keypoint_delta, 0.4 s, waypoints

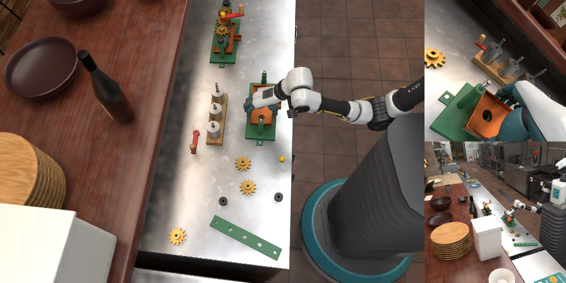R 72 1022 610, -2 100 4, -99 -3 10, 74, tips 15 3 125, 21 92 125, 4 92 125, -13 92 122, -28 89 109. Base. Camera 1078, -10 89 44, 99 11 0

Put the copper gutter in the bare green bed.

R500516498486498505515499502t500538495i499479500m500489499r500495500l500501500 B500500500
